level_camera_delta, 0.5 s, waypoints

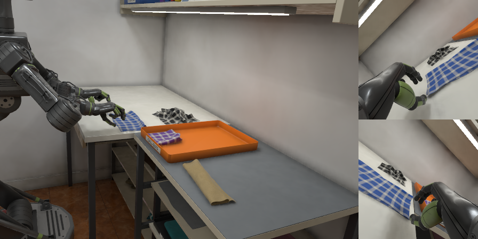R -254 465 1371, 57 78 25, 70 -62 34, 35, tips 15 22 124, 24 71 125, 6 71 125, -10 40 66, -21 39 59. L -373 467 1607, 56 79 26, -72 61 -33, 35, tips 15 -22 124, 24 -72 125, 7 -72 125, -10 -40 66, -21 -39 60. Base. Camera 1318, 2 30 95, 100 -7 0

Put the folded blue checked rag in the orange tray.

R495465497494501514501t500500500i500500500r500500499l501500500 L495465499494500514501t500500500i500499500m499500500r500500500l501500500 B500500500
